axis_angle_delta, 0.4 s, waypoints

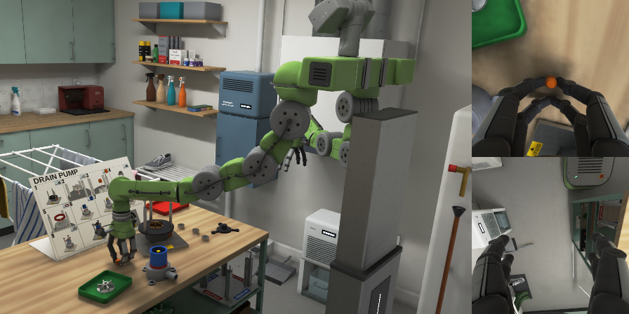R 465 -393 210, 0 0 -100, 0 100 0, 126, tips 18 -74 147, 18 74 147, -18 74 147, -18 -74 147. L 538 473 15, -1 0 -100, 100 5 -1, 12, tips 18 14 146, 18 -14 147, -18 -5 146, -18 7 146. Base. Camera -619 1205 759, 65 -72 -26, -73 -68 5

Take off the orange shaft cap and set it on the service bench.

right position: 0.0 -0.1 0.0
left position: 0.0 -0.1 -0.1; rotation: 0.06 -0.47 -0.88 0.5; gripper: 1.4; thumb: 0.0 0.2 0.0; index: 0.0 -0.2 0.0; middle: 0.0 -0.2 0.0; ring: 0.0 0.2 0.0
base: 0.0 0.0 0.0
